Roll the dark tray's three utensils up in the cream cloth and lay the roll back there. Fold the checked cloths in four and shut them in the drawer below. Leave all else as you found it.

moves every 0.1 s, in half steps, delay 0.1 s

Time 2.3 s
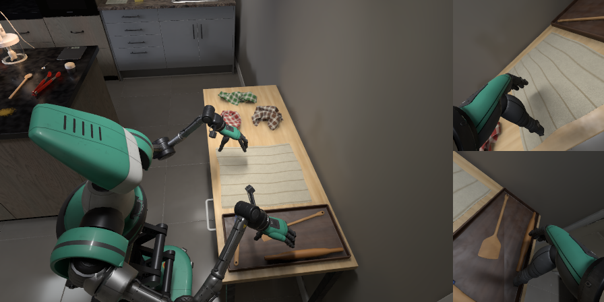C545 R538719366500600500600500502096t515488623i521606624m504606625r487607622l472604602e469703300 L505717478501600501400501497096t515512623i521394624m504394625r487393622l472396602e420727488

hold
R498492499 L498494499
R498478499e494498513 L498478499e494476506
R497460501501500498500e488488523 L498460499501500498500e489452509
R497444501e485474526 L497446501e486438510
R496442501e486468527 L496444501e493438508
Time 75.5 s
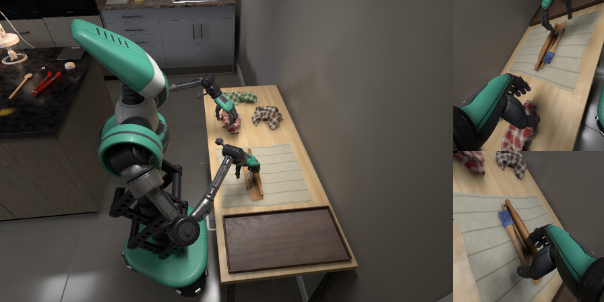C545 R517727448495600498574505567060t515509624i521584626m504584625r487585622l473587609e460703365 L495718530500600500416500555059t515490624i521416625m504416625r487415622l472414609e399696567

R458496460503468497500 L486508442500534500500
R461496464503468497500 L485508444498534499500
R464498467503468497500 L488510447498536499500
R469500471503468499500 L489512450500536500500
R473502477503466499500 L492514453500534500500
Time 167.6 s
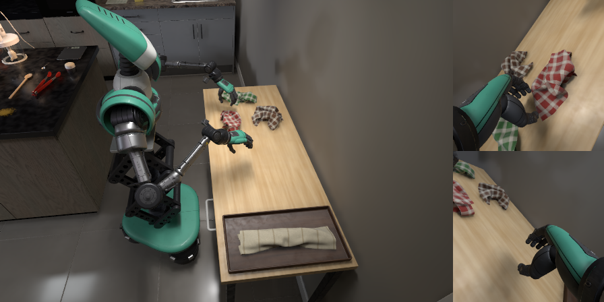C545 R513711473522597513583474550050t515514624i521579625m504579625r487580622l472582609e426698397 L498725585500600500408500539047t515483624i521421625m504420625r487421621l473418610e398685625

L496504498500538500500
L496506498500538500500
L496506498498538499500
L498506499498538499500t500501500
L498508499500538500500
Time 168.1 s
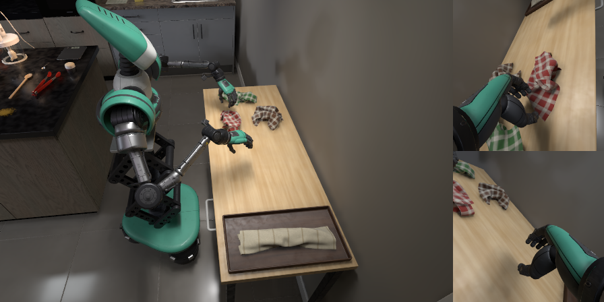C545 R513711473522597513583474550050t515514624i521579625m504579625r487580622l472582609e426698397 L497727584501600500428501570047t515484624i521422625m504421625r487421621l473419610e401685624

L496508498500538500500
L497508497500536500500
L498510499500536500500
L498510499500538500500
L496510498500538500500
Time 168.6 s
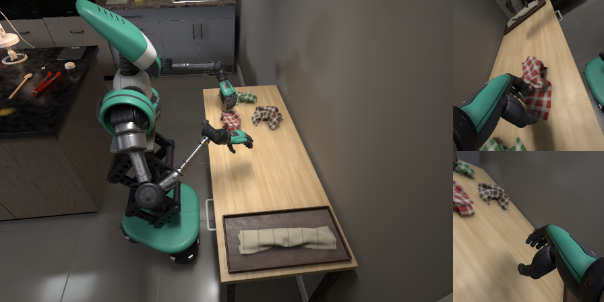C545 R513711473522597513583474550050t515514624i521579625m504579625r487580622l472582609e426698397 L497729584500600500455500589048t515484624i521422625m504421625r487421621l473419610e407688622

L497510497500538500500
L498512499500536500500
L498512499500536500500
L497514497500538500500
L497518497501538498500
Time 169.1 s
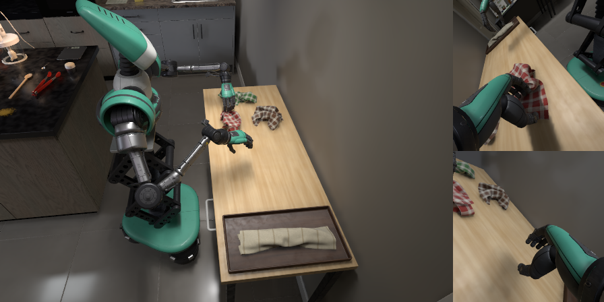C545 R513711473522597513583474550050t515514624i521579625m504579625r487580622l472582609e426698397 L496732583500600500487501599048t515484624i521422625m504421625r487421621l473419610e414691618

L499522497500538500500
L499524497500536500500
L499522497500528500500
L499516497502520501500
L500506500502510501500
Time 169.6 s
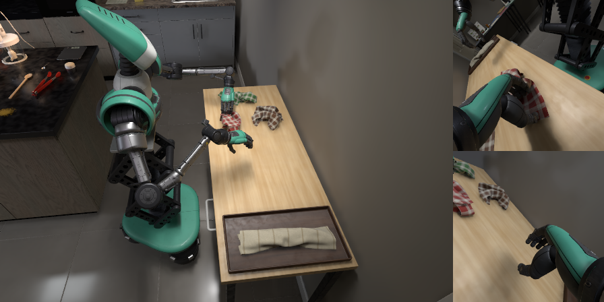C545 R513711473522597513583474550050t515514624i521579625m504579625r487580622l472582609e426698397 L496738583500600499517500599048t515485624i521422625m504421625r487421621l473419610e421693614

L498502499
hold
hold
L498506499
L496514498
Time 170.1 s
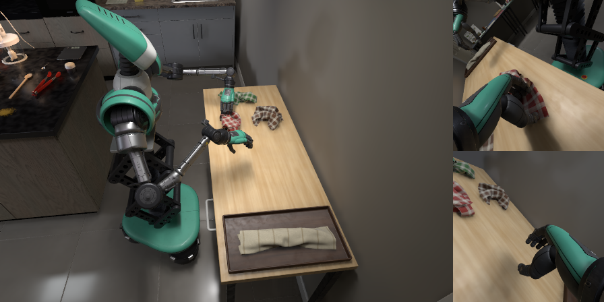C545 R513711473522597513583474550050t515514624i521579625m504579625r487580622l472582609e426698397 L496739583500600500520500598048t515484624i521422625m504421625r487421621l473419610e423693613

L496518498
L496516498
hold
hold
hold
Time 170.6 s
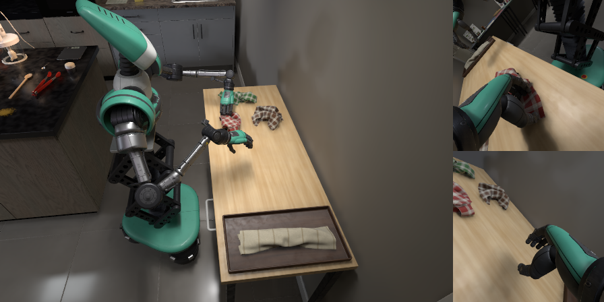C545 R513711473522597513583474550050t515514624i521579625m504579625r487580622l472582609e426698397 L495742582500600500520500598048t515484624i521422625m504421625r487421621l473419610e422694613

hold
L500500500
L500502500
L500504500
L500506500
L500506500
hold
L500506500
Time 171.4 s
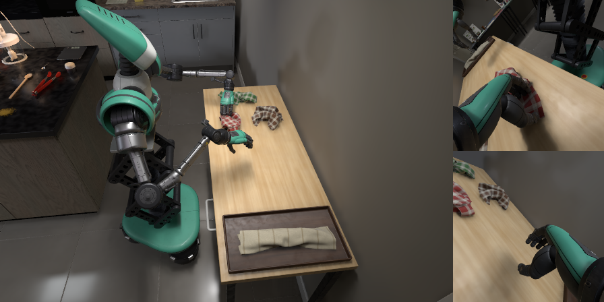C545 R513711473522597513583474550050t515514624i521579625m504579625r487580622l472582609e426698397 L495743582500600500520500598048t515485624i521422625m504421625r487421621l473419610e422694613

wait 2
Li501499500
hold
Lt500500501m500501501
hold
Lt499497500i500502500m500503500r500503500
L499504502t500495500i499505500m500506500r500505500l500503500
hold
Lt500495500i500505500m500505500r500505500
L498506499t500495500i500504500m500505500r500505500l500503500
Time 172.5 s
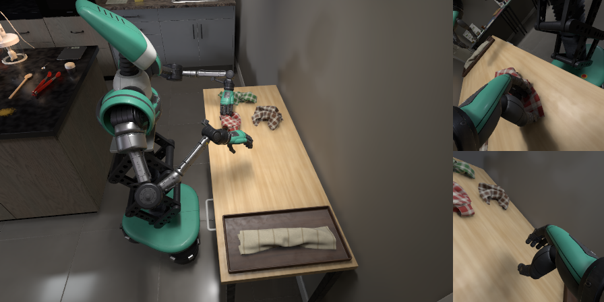C545 R513711473522597513583474550050t515514624i521579625m504579625r487580622l472582609e426698397 L495743582500600500520500598041t515482625i521426625m504427625r487425621l472422610e422694613

Lt500495500i500504500m500505500r500505500
L498504499t500495500i500504500m500505500r500505500l500503500
Lt500494500i500504500m500505500r500505500l500503500
Lt500494500i500504500m500505500r500505500l500503500
Lt500494500i500504500m500505500r500505500l500504500
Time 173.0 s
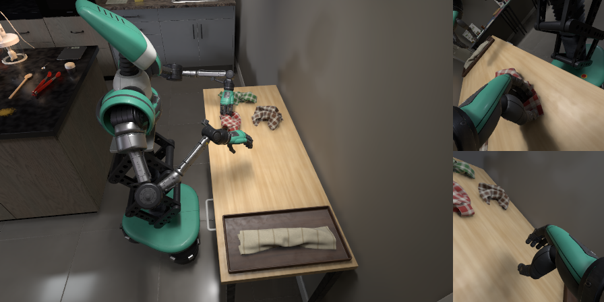C545 R513711473522597513583474550050t515514624i521579625m504579625r487580622l472582609e426698397 L495742582500600501520499598030t515478625i521432625m504434626r487433621l472426610e422694613

Lt500493499i500504500m500506499r500505500l500504500
Lt500493499i500504500m500506499r500505500l500504500
Lt500493499i500504500m500505500r500505500l500505500
Li500505500m500504500r500505500l500505500
Lt500496500i500505500m500504500r500505500l500506500
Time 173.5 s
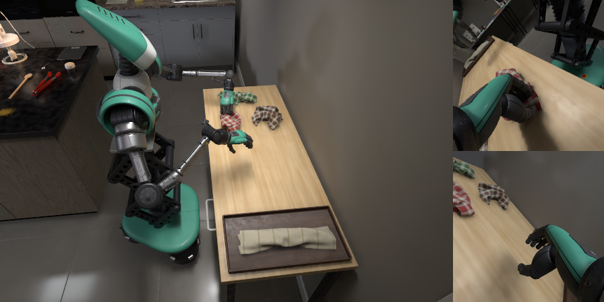C545 R513711473522597513583474550050t515514624i521579625m504579625r487580622l472582609e426698397 L495743582500600500520500598016t515471624i521437625m504441625r487440621l472431610e422694613

Lt500497500i500505500m500505500r500505500l500506499
L499506502t500496500i500505500r500505500l500506499
Lt500496500i500505500m500505500r500505500l500506500
Lt500495500i500506500m500505500r500505500
L500506500t500494500i500502500m500506500r500505500l501505500
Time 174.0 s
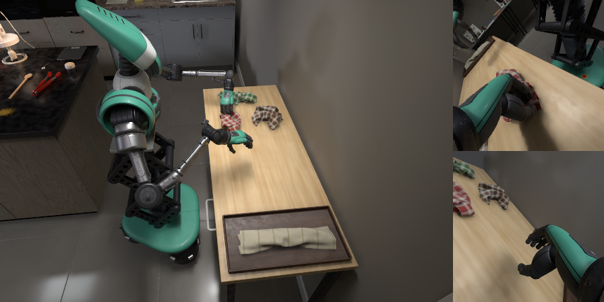C545 R513711473522597514583474550050t515514624i521579625m504579625r487580622l472582609e426698397 L495742582500600500520500598007t515468625i521443626m504447626r487448622l472441609e422694613

L499506502t500497499i500503499m500502499r500504500l501507500
L499506502t501486496i499509497m500504498l500508500
L499504502t502478492i499514495m501506496
Lt503472489i499516494m501508496
hold
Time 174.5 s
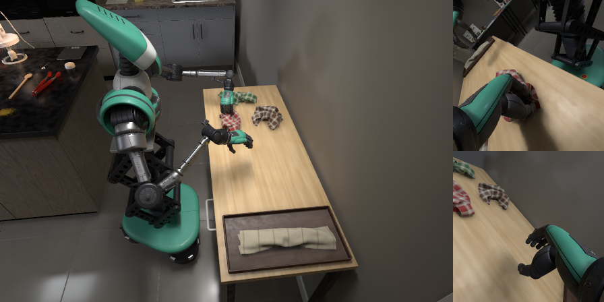C545 R513711473522597513583474550050t515514624i521579625m504579625r487580622l472582609e426698397 L495742582500600500520500598001t515464624i521447626m504450626r487453622l472450610e422694613

hold
L500506500i498515494
Lm500509496
L499504502
hold
Lt503472488m501510495
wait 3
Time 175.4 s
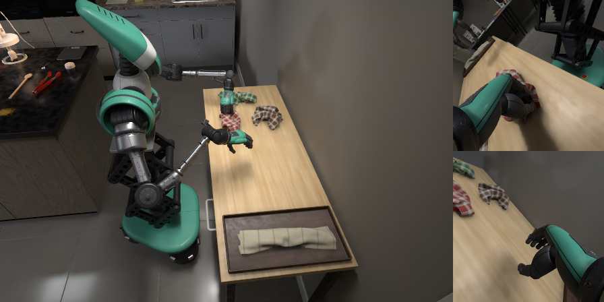C545 R513711473522597513583474550050t515514624i521579625m504579625r487580622l472582609e426698397 L495742582500600500520500598000t515463625i523449626m502450626r487453622l472451609e422694613

L500506500i497515493
hold
Li496514494
L499504502i493512495
hold
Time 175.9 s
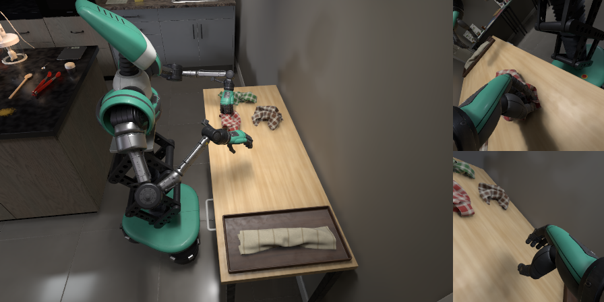C545 R513711473522597513583474550050t515514624i521579625m504579625r487580622l472582609e426698397 L495742582500600500520500598000t515463625i526450625m502450626r487453622l472451609e422694613

Li495513494
Li497515494
L500506500
hold
Li502516493
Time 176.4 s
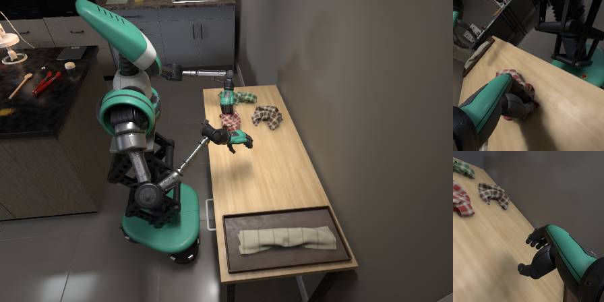C545 R513711473522597513583474550050t515514624i521579625m504579625r487580622l472582609e426698397 L495742582500600500520500598000t514463624i517449625m502451626r487453622l472451609e422694613

Lm503509496
Lt504472488
hold
L500500500500500500500m502510495
L500496500
L497492501
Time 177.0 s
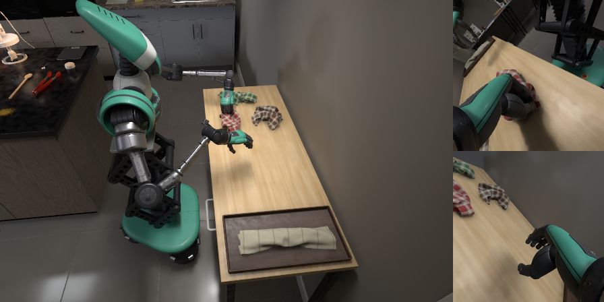C545 R513711473522597513583474550050t515514624i521579625m504579625r487580622l472582609e426698397 L495742582500600500520500598000t516462624i521448626m504450627r487453622l472451609e422694613

L498484499
L499474497500502500500
L501466498
L501466498
L499466497
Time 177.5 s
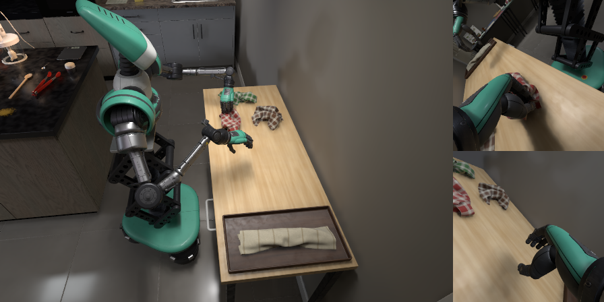C545 R513711473522597513583474550050t515514624i521579625m504579625r487580622l472582609e427698397 L495736582501600500521500598000t516462624i521448626m505450627r487453622l472451609e422693614

L500466496
L501470498
L501480498499500502500
L500488500
hold
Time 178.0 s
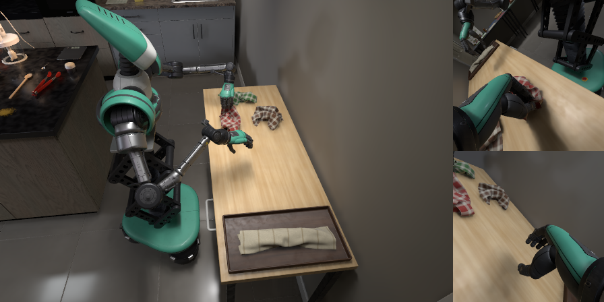C545 R513711473522597513583474550050t515514624i521579625m504579625r487580622l472582609e426698397 L495730581500600500521500598000t516462624i521448626m505450627r487453622l472451609e423691614

hold
hold
hold
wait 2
R500498500507502503500 L501488498
R498498499514504508500 L502476496497498501500
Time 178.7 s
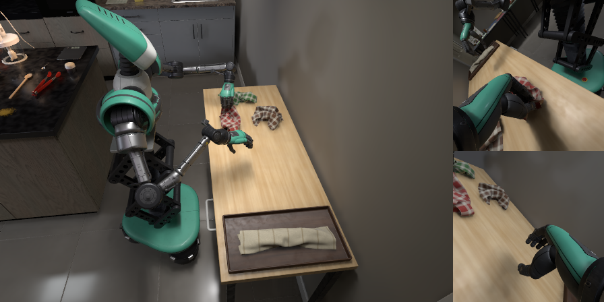C545 R513711473522597513583474550050t515514624i521579625m504579625r487580622l472582609e426698397 L495729581500600500521501598000t516462624i521448626m505450627r487453622l472451609e423691614

R499498497520506513500 L502460495493496501500
R499500497526506516500 L501452492491496500500
R501500498528508517500 L502446490493496501500
R499500497528508517500 L504446486493496501500
R498500499529508517500 L505444485490494502500
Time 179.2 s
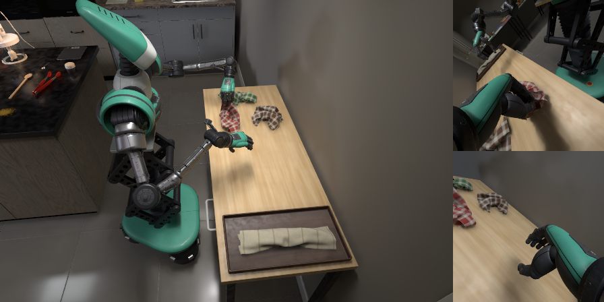C545 R512711474512595530588476541050t515514624i521579625m504579625r487580622l472582609e424700397 L496719579499600494518506598000t516462624i521448626m505450627r487453622l472451609e424689615

R498500499529508517500 L504444482490494502500
R497502501529510517500 L504444482491496500500
R497502501528510517500 L504444480493496501500
R497502503528508517500 L505442478492496503500
R497502503529508517500 L504442476490496502500
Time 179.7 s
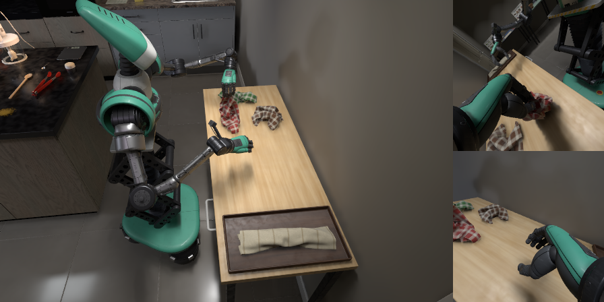C545 R511711475501585553594481528050t515514624i521579625m504579625r487580622l472582609e420703398 L497705574499599487514513598000t516462624i521448626m505450627r487453622l472451609e427687614

R497504503529508517500 L504442476491496500500
R495502502528508517500 L504442476491494500500
R494504504528506515500 L505440474490494502500
R495504506533506510500 L505440474488494501500
R495504506534506508500 L505440469487496501500
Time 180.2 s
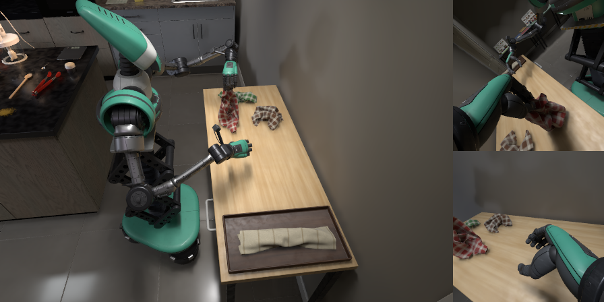C545 R510711476493568573598490518050t515514624i521579625m504579625r487580622l472582609e416707401 L498690568498598479509521597000t516462624i521448626m505450627r487453622l472451609e432685612

R494506508534506508500 L506440468485496500500e518488493
R492506512532504506500 L505438463486494502500
R491508516532504506500 L506438461486494502500
R491510516534506506500 L508436458487494501500
R493508516534506506500 L509436456487494501500
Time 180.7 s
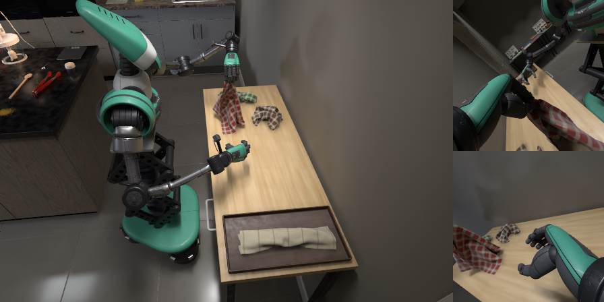C545 R508712480493543590599493511050t515514624i521579625m504579625r487580622l472582609e409713408 L500674558499594467505533594000t516462624i521448626m505450627r487453622l472451609e438682610

R491510520534504508500 L507436450487494501500
R490510522534504508500 L507436450485496500500
R489510524534506508500 L508434449485496500500
R492510523532506506500 L508436449487494501500
R491508520524504504500 L506448457489494500500
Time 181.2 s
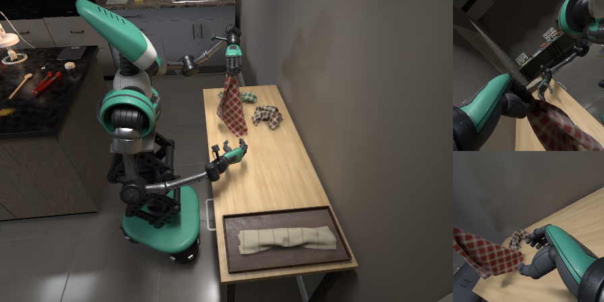C545 R506713484495517598600497506050t515514624i521579625m504579625r487580622l472582609e402719419 L502659547500590457501543590000t516462624i521448626m505451627r487453622l472451609e445679604

R494506515518502504500 L505464469491496500500
L502482486
hold
R500498500500500500500 L500500500
L500500500
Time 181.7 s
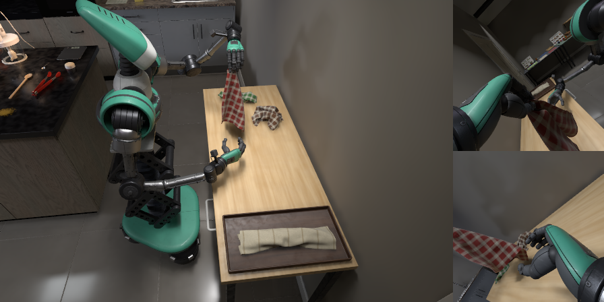C545 R505714488497500600600500503050t515514624i521579625m504579625r487580622l472582609e399721426 L504649539501587450498550587000t516462624i521448626m505451626r487453622l472451609e449677601

hold
hold
hold
hold
hold
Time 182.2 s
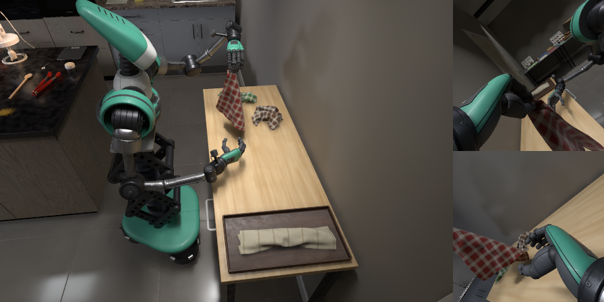C545 R505714488497500600600500503050t515514624i521579625m504579625r487580622l472582609e399721426 L504649539501587450498550587000t516462624i521448626m505451626r487453622l472451609e449677601

hold
hold
hold
hold
hold
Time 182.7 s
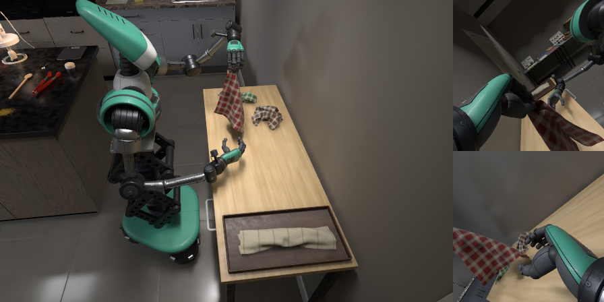C545 R505714488497500600600500503050t515514624i521579625m504579625r487580622l472582609e399721426 L504649539501587450498550587000t516462624i521448626m505451626r487453622l472451609e449677601

hold
hold
hold
hold
hold
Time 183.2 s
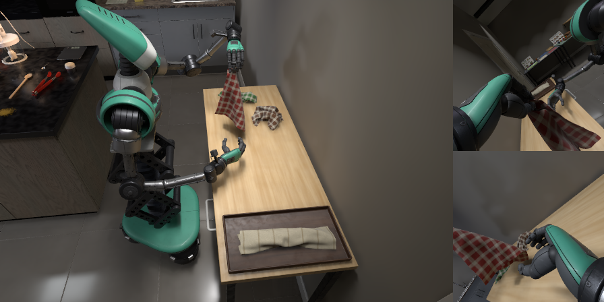C545 R505714488497500600600500503050t515514624i521579625m504579625r487580622l472582609e399721426 L504649539501587450498550587000t516462624i521448626m505451626r487453622l472451609e449677601

hold
hold
hold
hold
hold
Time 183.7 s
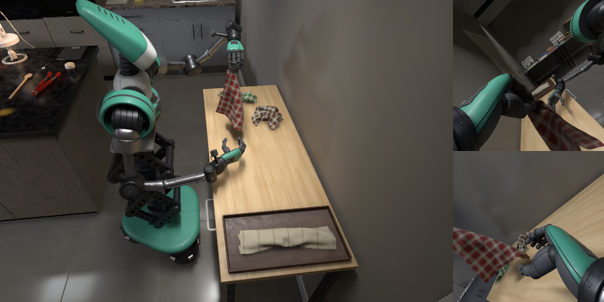C545 R505714488497500600600500503050t515514624i521579625m504579625r487580622l472582609e399721426 L504649539501587450498550587000t516462624i521448626m505451626r487453622l472451609e449677601

hold
hold
hold
hold
hold
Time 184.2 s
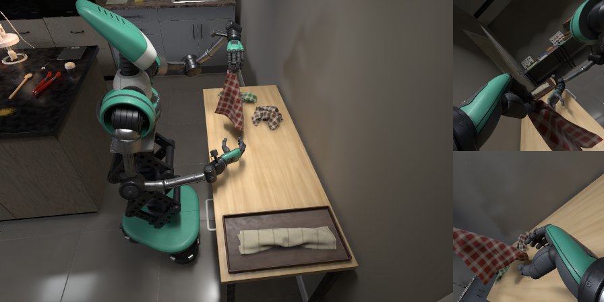C545 R505714488497500600600500503050t515514624i521579625m504579625r487580622l472582609e399721426 L504649539501587450498550587000t516462624i521448626m505451626r487453622l472451609e449677601

hold
R497500501500502500500 L500498500500494500500
R497500501500504500500 L500498500500486500500
R495498502500506500500 L498498499500478500500
R495496502500506500500 L499498497500474500500
